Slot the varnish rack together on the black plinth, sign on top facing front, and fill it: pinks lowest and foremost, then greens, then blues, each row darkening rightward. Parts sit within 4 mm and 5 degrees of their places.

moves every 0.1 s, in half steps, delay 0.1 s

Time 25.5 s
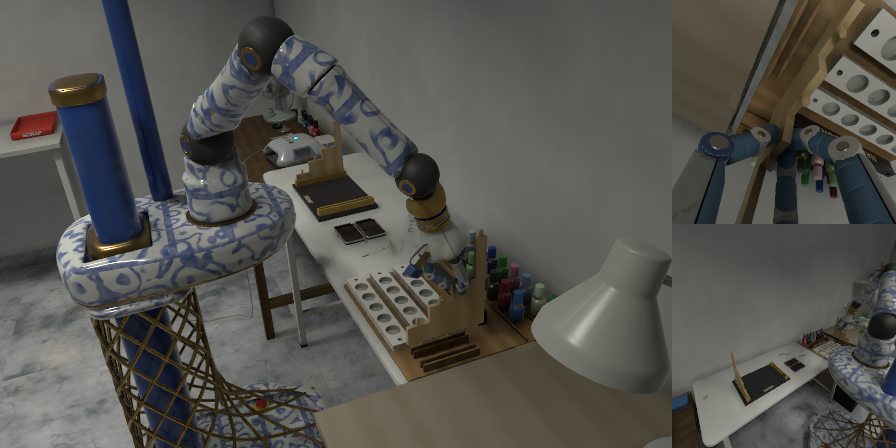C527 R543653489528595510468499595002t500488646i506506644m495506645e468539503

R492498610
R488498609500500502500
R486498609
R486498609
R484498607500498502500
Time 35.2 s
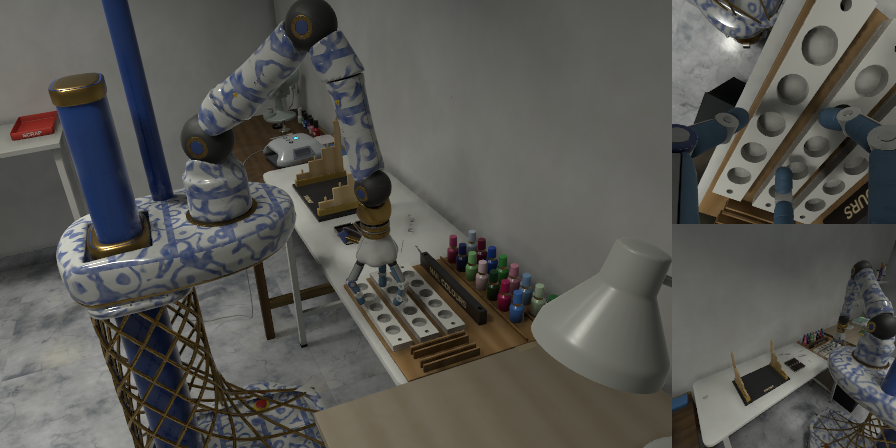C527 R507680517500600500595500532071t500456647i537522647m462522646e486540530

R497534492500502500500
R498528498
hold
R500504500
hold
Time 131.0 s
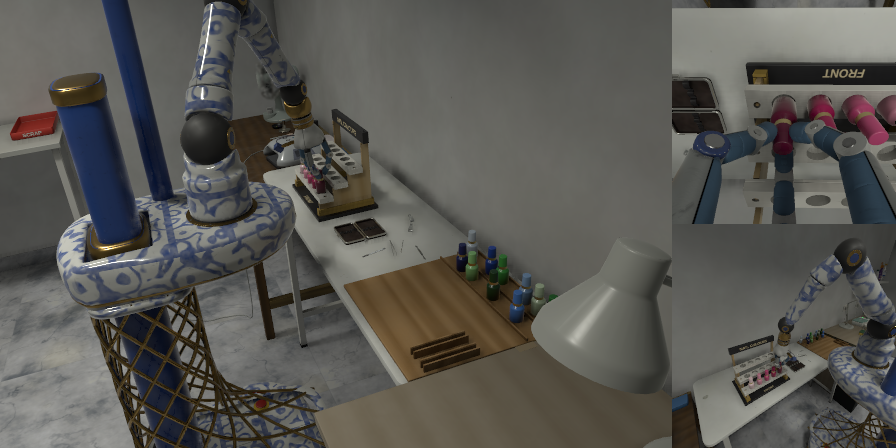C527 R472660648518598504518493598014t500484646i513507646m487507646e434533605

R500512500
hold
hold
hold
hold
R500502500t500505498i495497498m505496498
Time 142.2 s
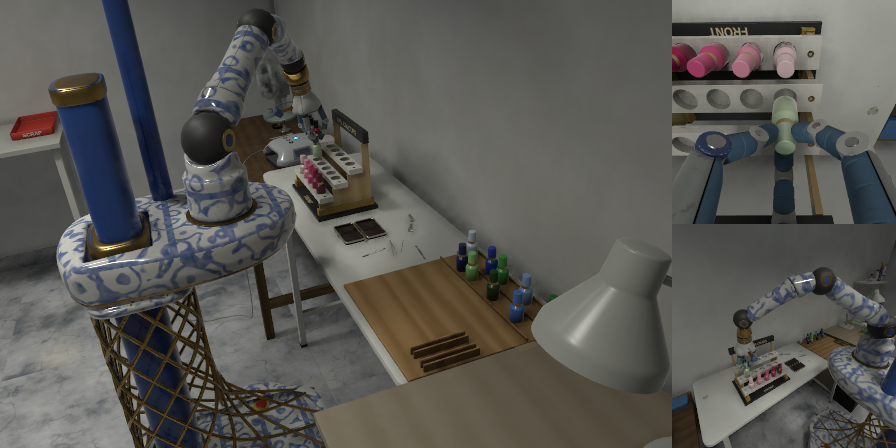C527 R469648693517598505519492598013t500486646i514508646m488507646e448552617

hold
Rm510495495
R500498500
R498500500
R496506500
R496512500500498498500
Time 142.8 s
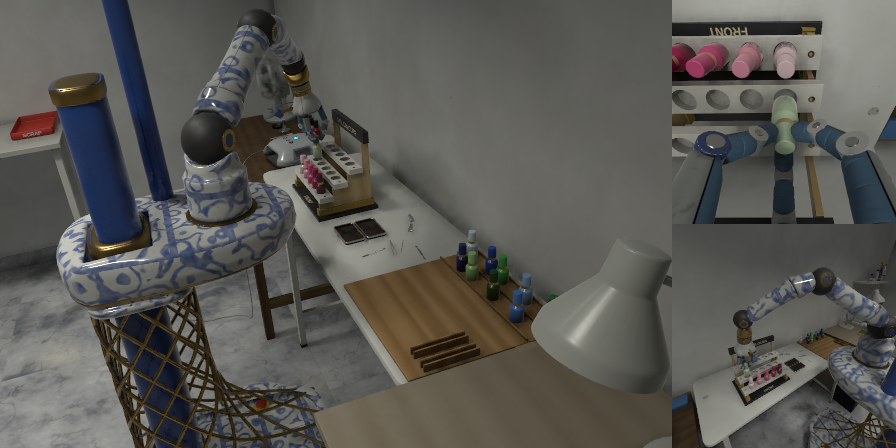C527 R469649693517598505519492598014t500485646i514508646m488507647e448552617

R498516500
R498516500
R500514500
R500508500
hold
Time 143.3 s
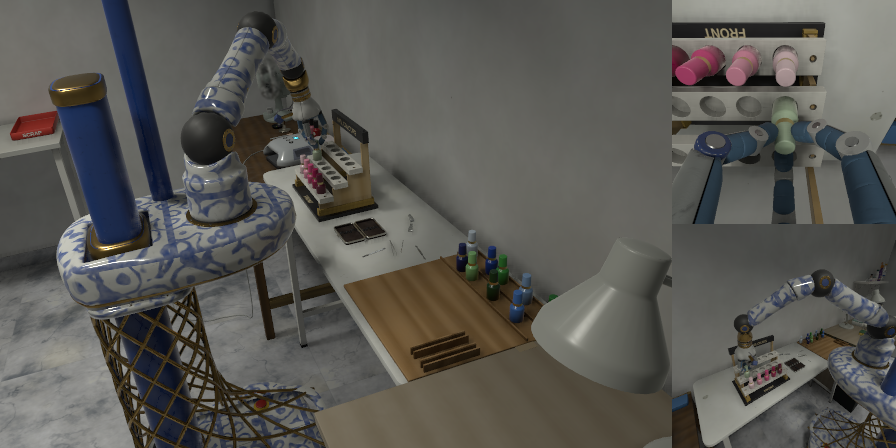C527 R469653693518598505518491598014t500485646i514508646m488507647e448554618

hold
R500506500t500507497i491495495m508496496
R500510500t500502499i497498499m503499499
Rt500499500i501500500m499500500
Rt500499500i501501500m499501500
Rt500498500i502501500m498501500
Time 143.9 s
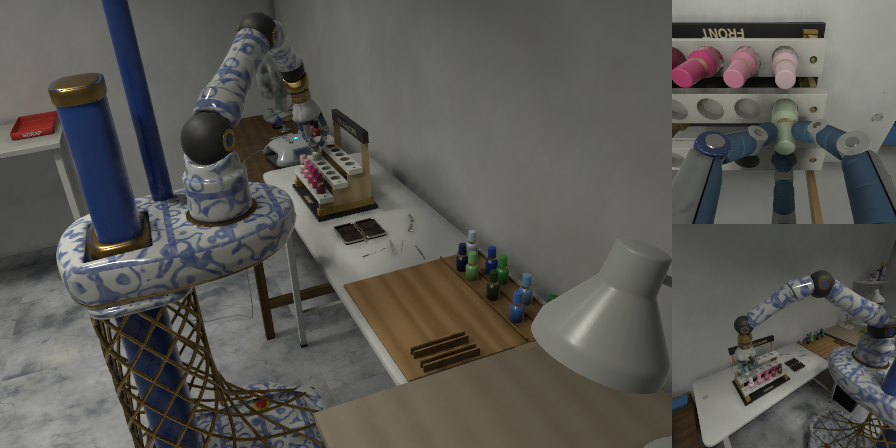C527 R469654693518598505518491598016t500484646i515508646m487507647e448554618

R498500500t500498500i502501500m498501500
R496484498t500494500i505503500m494504500
R495466492t500492500i506503500m492504500
R500456468i504503500m494504500
R510460443
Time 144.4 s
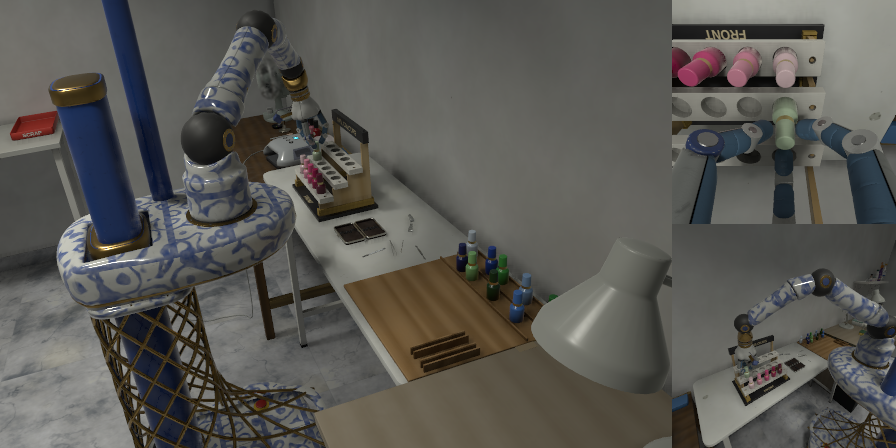C527 R468650692518598505518491598030t500477646i520511646m481511647e447549615

R522474417
R530490402
R534498396
R534500396
R534500396
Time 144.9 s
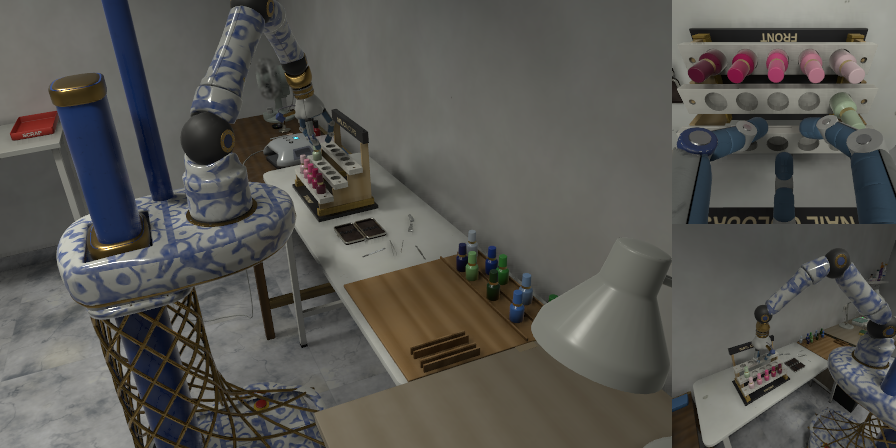C527 R475645668518598506518491598034t500475646i521513646m479513647e450533599

R534500396500500498500
R538502397
R542502399
R546502403
R552504404498502500500
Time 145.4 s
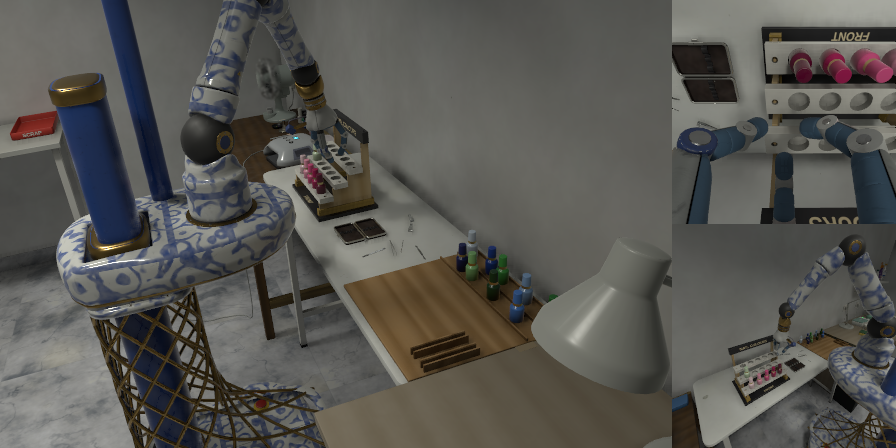C527 R485646640519598507518490598034t500475646i521513646m479513647e452524584

R557508406
R563510411
R569510417500500498500
R572512421
R576514424
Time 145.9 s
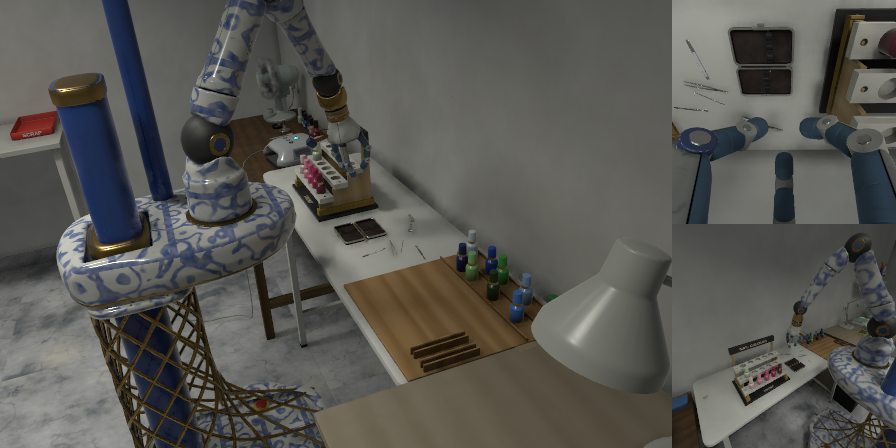C527 R502648617519598507518489598034t500475646i521513646m479513647e459522573

R580514426498500498500
R582514426
R580514426500500496500
R576516424
R574516421
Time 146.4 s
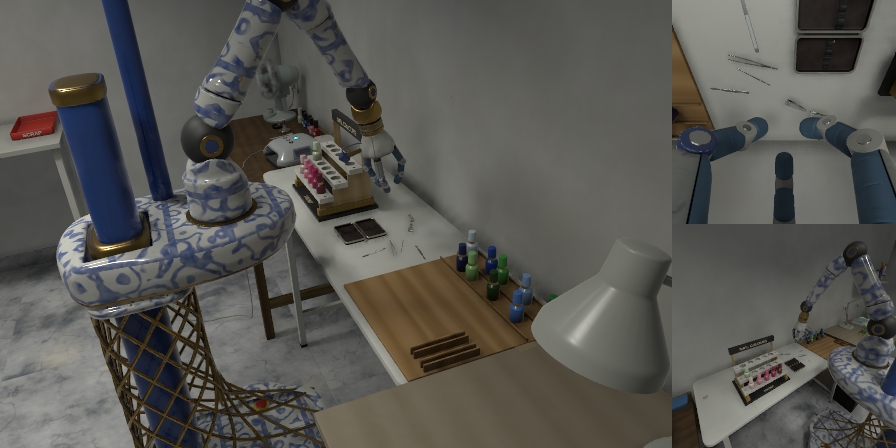C527 R523652597521598507518489598034t500475646i521513646m479513647e472527562

R572516419500502498500
R569516417500502496500
R567516415
R565518413500500496500
R561518410
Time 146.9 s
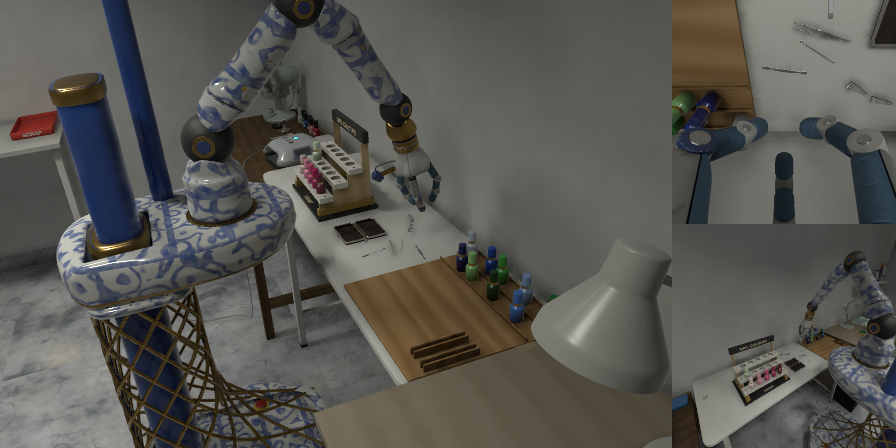C527 R542657575522597507518488598034t500475646i521513646m479513647e482534547

R557516410502500496500
R555516410
R555516410500500496500
R548516419
R539516433500502496500
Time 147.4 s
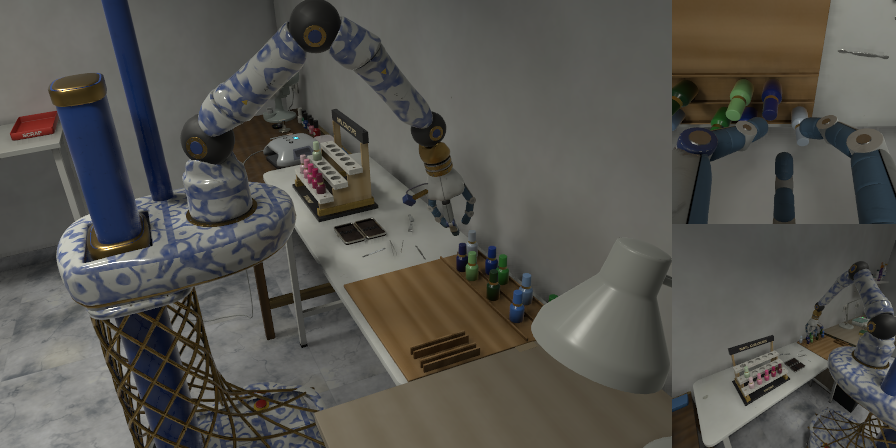C527 R558662551524597509518487598034t500475646i521513646m479513647e488543529

R525520456
R514524475
R507516490
hold
hold
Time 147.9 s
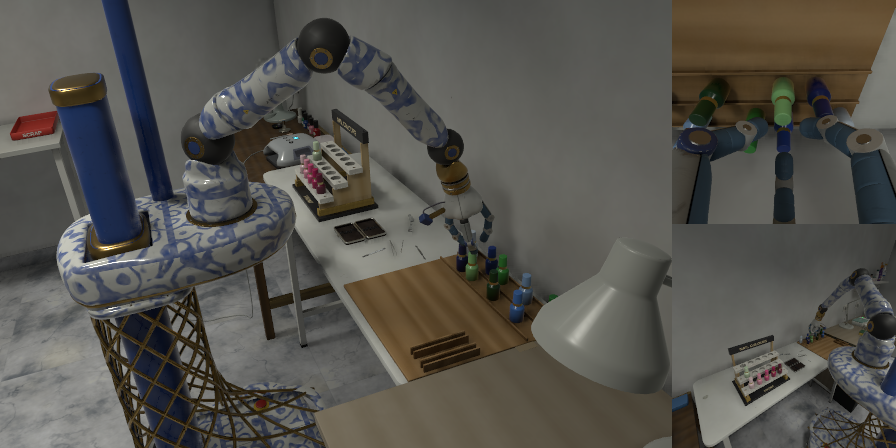C527 R563666543526596509518486597034t500475646i521513646m479513647e490548525

hold
hold
R494518498t500504500i496498500m505497499
R490536497
R492540497t500504500i496498500
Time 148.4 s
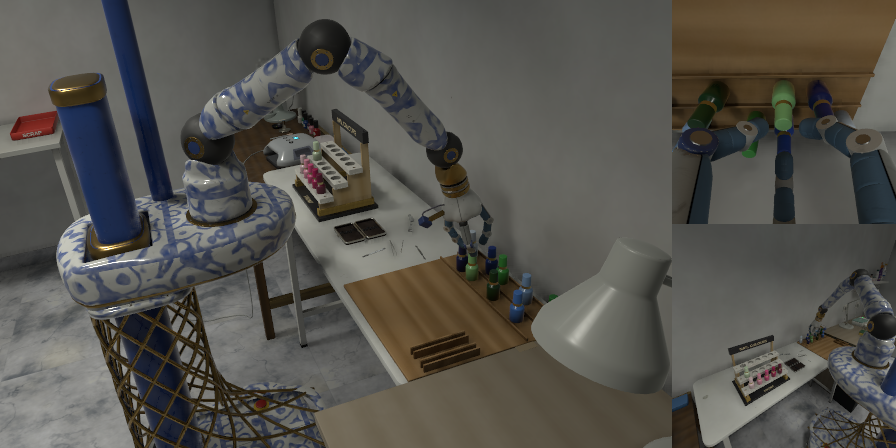C527 R562670543526596509518486597028t500478646i519511646m482511646e491550525

R496532500t500504500i496497500m504497500
R500518502t500504500i496497500m503498500
Rt500504500m504498500
Rt500504500i496498500m504498500
Rt500500501i496498500m499500500
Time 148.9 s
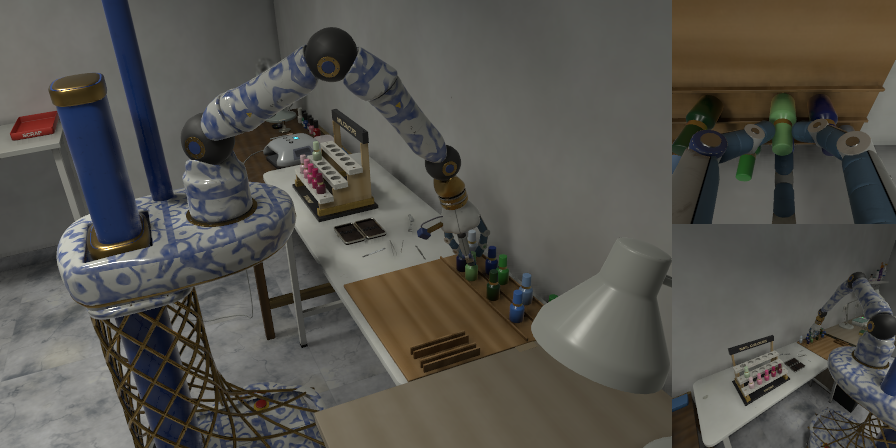C527 R561674543526596509518486597018t500483647i514508646m486509647e493552525

R500496498t500499500i496498500m499500500
R500480498t500503498i497498498m504497498
R498460500t500508496i493496495m510494495
R498434502t500511495i491494494m513492493
R498412504m511493494
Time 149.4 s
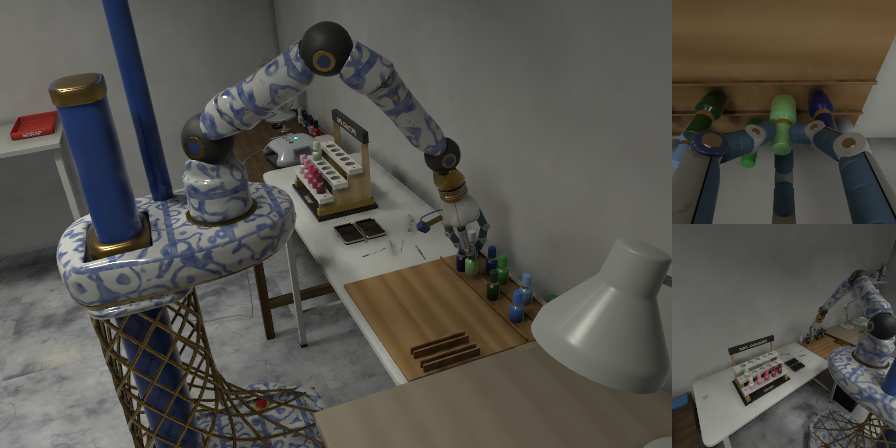C527 R561666543526596509518486597014t500484646i512507646m487508646e490547525

R491402515i490494494m511493494
R479404535500500502500t500511495i489493493m512492493
R465424560t500513494i487492492m514491492
R454448581500500504500i487491492m515490492
R447474592
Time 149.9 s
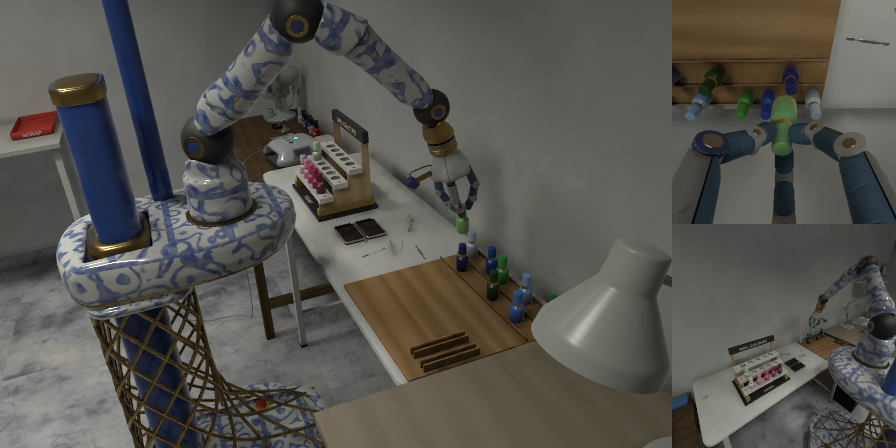C527 R554645554525596508519487597013t500484646i512507645m487508646e478532532

R444490596500498504500m514490492
R440498596
R437500593500500504500
R433500591
R433500589500500504500
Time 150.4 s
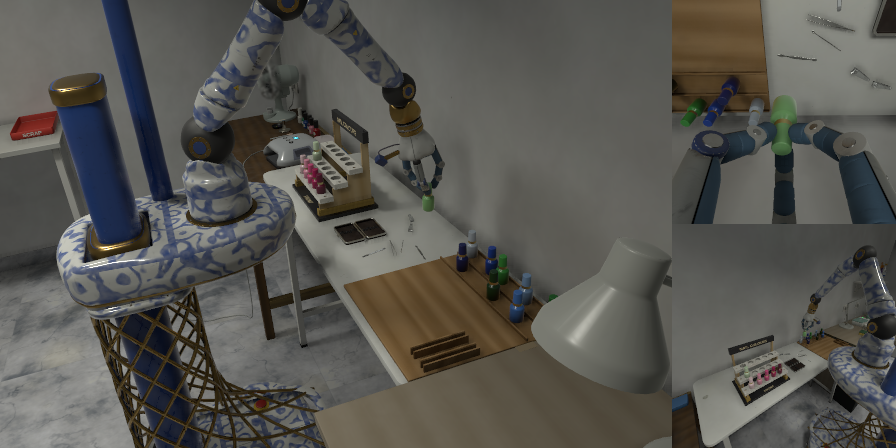C527 R537644579523597507519488598013t500484646i512506645m488507646e472525548

R429500587
R427500585
R423500582500500502500
R420500580500500504500
R418500578
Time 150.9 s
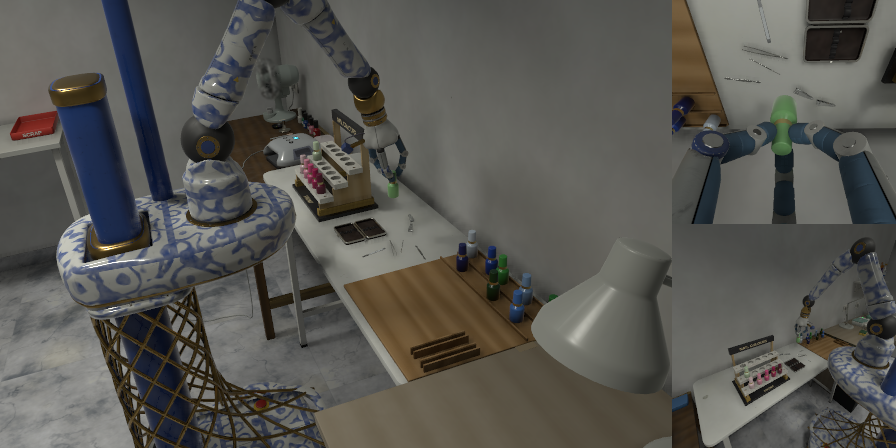C527 R517644601521598507519489598013t500484646i512506645m488507646e463521562

R418500576m513489491
R420500578500498504500
R422500580
R425500585
R431500589500500502500
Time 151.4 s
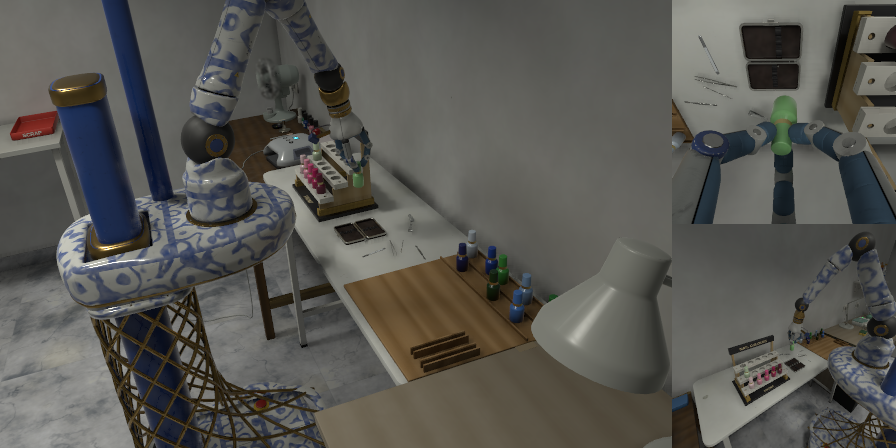C527 R496644623520598506518490598013t500484646i512506645m487507646e456521574

R437500593
R442500596e498520548
R450498598502500502500i488491493m513489492e502524550
R456498603e500530554
R460500605
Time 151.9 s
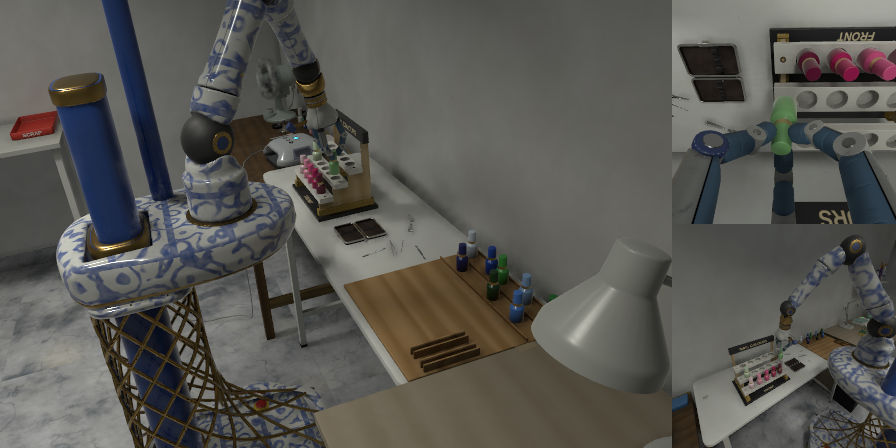C527 R481644649518598506519491598013t500484646i512506646m487507646e454526588

R462500605500500502500
R464498604
R466500602
R473504592
R480508577
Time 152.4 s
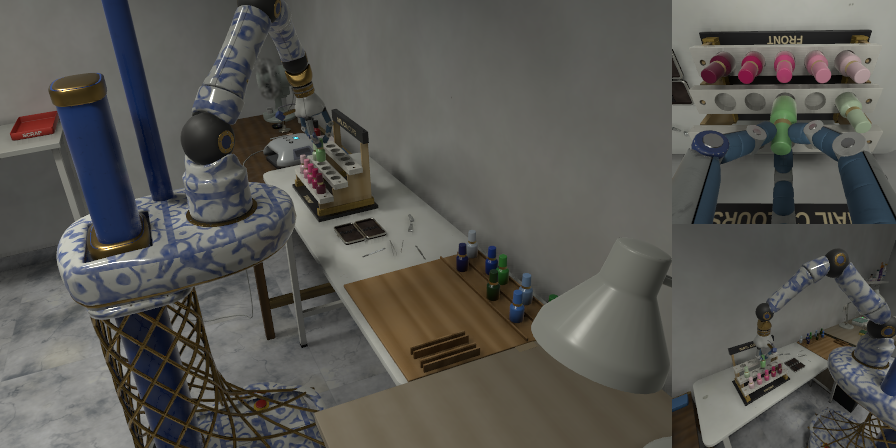C527 R472644676517598505519492598013t500484646i512506646m487507646e453539604

R494520548
R506528521
R508520505t500514493i489490492
hold
hold
